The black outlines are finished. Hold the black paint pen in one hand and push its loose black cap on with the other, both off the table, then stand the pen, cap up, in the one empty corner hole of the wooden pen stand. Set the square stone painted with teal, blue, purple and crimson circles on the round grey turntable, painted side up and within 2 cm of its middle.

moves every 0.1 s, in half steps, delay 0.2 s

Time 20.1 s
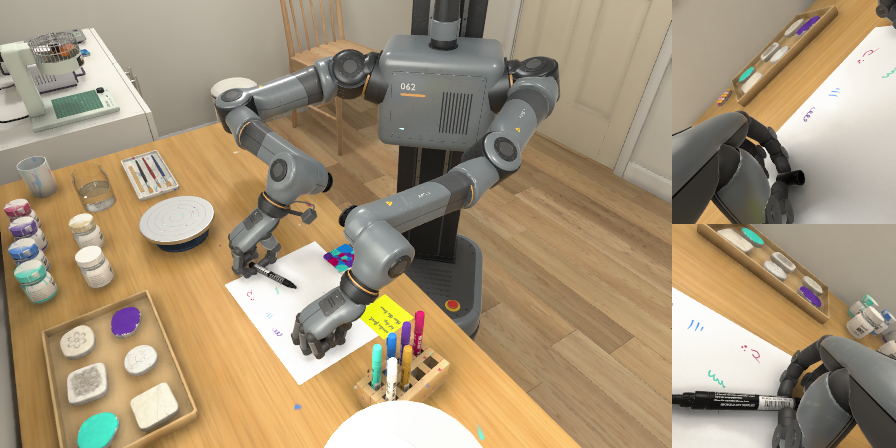C539 R452678431500600500409500459000t515533607i525555608m506544565r487541573e436635524 L486678381497600495592505538000t514465606i525445609m506455573r486457556e572633456

hold
hold
hold
R500496500r500499504 L500500500m500502504
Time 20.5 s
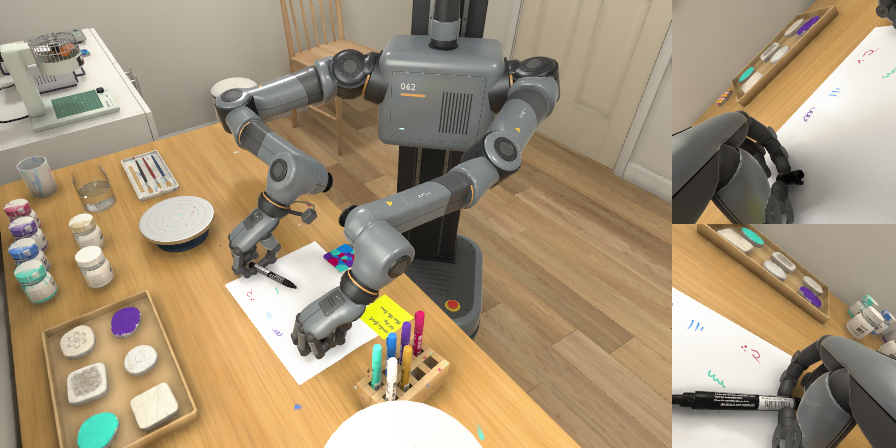C539 R452678431500600500409500459000t515533607i525555608m506544565r487541573e436635524 L486678381497600495592505538000t514465606i525445609m506454578r486457556e572633456

R500492500
Rr500499504 Lm500502504
Rr500499504 Lm500502504
Rr500499504 Lm500501504
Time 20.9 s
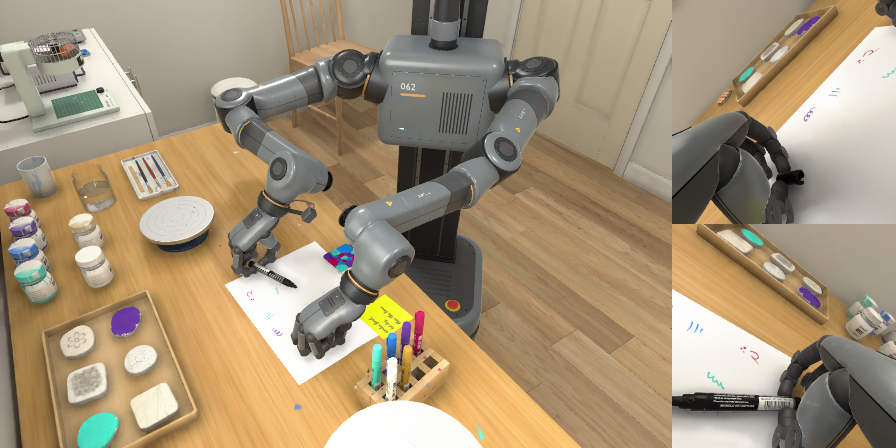C539 R452677431500600500409500459000t515533607i525555608m506544565r487540577e436634524 L486678381497600495592505538000t514465606i525445609m506456582r486457556e572633456

Rr500499504 Lm500501504
Rr500499504 Lm500501504
R500496500r500499504 Lm500501504
R500492500r500499504 Lm500501504
Rr500499504 Lm500501504
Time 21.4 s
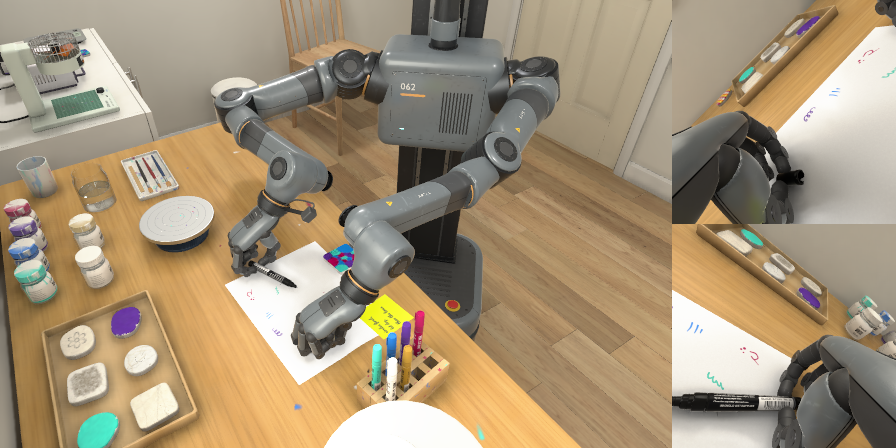C539 R452677431500600500409500459000t515533607i525555608m506544565r487538583e436634524 L486678381497600495592505538000t514465606i525445609m506458588r486457556e572633456

Rr500500504 Lm500500504
Rr500500504 Lm500500504
hold
hold
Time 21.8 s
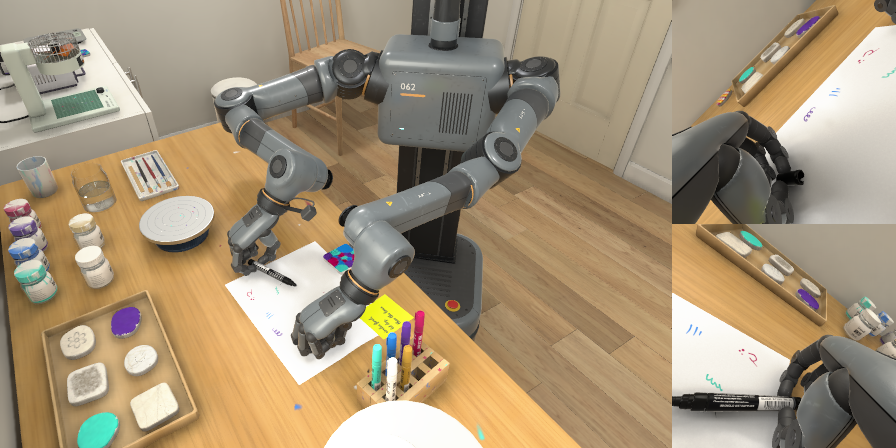C539 R452676431500600500409500459000t515533607i525555608m506544565r488537588e436634524 L486678381497600495592505538000t514465606i525445609m506459593r486457556e572633456

R500496500r500500504 L500500500m500500505
R500492500r500500504
Rr500500504
Rr500500504 Lm500499505
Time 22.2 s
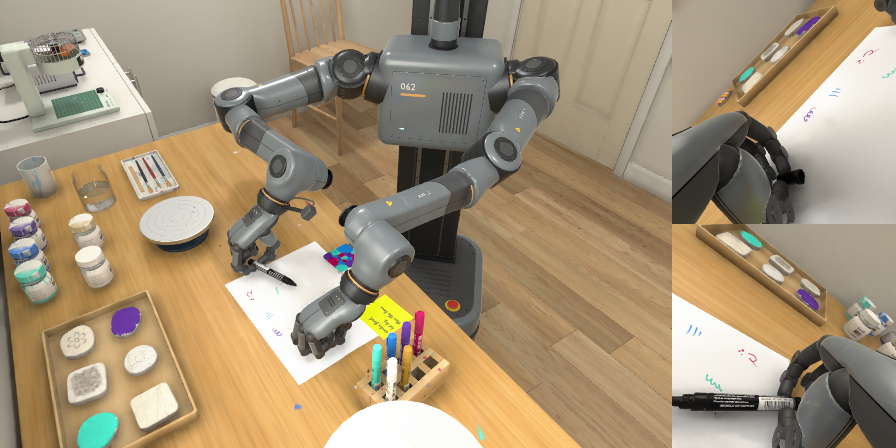C539 R452676431500600500409500459000t515533607i525555608m506544565r488537593e436634524 L486678381497600495592505538000t515465607i525445610m506460595r486457556e572633456

Rr500501504
Rr500501504 Lm500498505
Rr500501504 Lm500498506
Rr500501504
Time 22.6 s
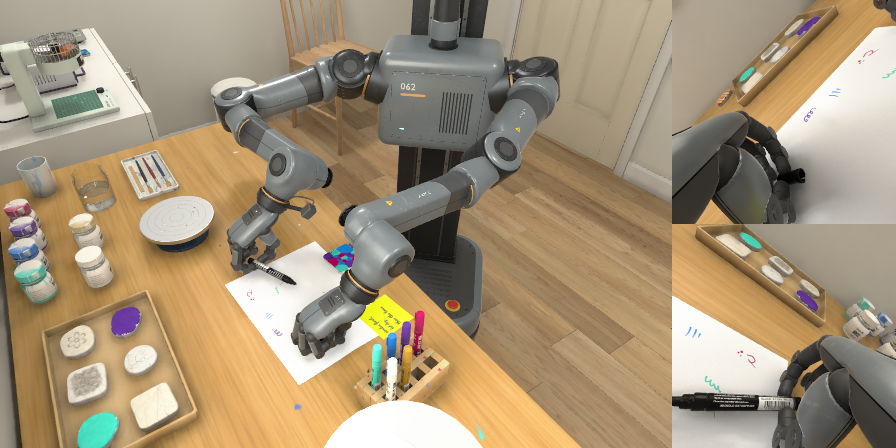C539 R452675431500600500409500459000t515533607i525555608m506544565r488538598e436634524 L486678381497600495592505538000t516465607i525445610m506461596r486457556e572633456

Rr500501504
Rr500501504 Lm500498506
Rr500501504
Rr500502504 Lt503487493
